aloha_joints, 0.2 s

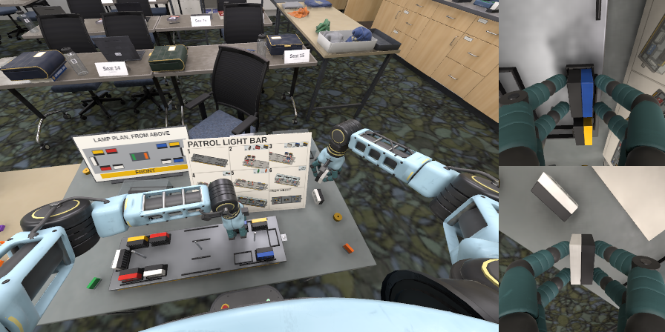R joints 48 54 -61 79 68 -79 -21, 503 -365 927, 0 1 -100, 74 67 1, 20, tips 19 -18 130, 19 19 130, -19 18 131, -19 -19 130. L joints 58 22 -94 102 -122 73 80, 354 -10 903, -1 -14 -99, 100 -6 0, 30, tips 19 22 131, 19 -25 131, -19 -23 131, -19 23 131. Torso joints 839. Base. Camera 129 -13 1531, 60 -9 -79, -15 -99 0
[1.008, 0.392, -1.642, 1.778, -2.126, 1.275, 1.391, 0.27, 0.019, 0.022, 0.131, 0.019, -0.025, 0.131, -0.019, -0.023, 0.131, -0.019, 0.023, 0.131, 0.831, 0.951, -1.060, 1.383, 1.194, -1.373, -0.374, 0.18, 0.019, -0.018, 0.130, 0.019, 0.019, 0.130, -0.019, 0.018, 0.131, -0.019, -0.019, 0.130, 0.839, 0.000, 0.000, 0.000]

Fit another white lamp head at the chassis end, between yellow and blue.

[1.031, 0.445, -1.633, 1.838, -2.107, 1.307, 1.390, 0.36, 0.019, 0.028, 0.131, 0.019, -0.028, 0.131, -0.019, -0.028, 0.131, -0.019, 0.028, 0.131, 0.775, 1.180, -1.037, 1.778, 1.254, -1.412, -0.444, 0.05, 0.019, -0.007, 0.126, 0.019, 0.002, 0.124, -0.019, 0.000, 0.123, -0.019, -0.001, 0.123, 0.839, 0.000, 0.000, 0.000]
